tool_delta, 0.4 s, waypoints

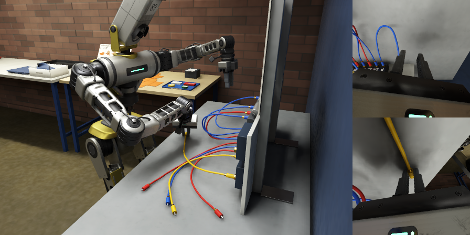R 39 553 1182, 6 87 50, -99 0 12, 12. L 265 361 1352, 10 99 -9, 65 1 76, 28. Base. Camera 569, -1 37 93, 100 1 0

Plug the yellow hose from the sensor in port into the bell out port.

R496473363525500543488 L500500500 B500500500
